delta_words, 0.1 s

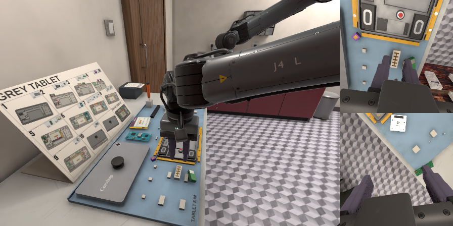R 200 251 710, -19 96 -19, -71 0 70, 94. L 23 323 352, 0 100 0, 98 0 -22, 27. Base. Camera 395, -1 47 88, 100 1 0

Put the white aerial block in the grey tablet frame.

R right 0 L down 7 B500500500
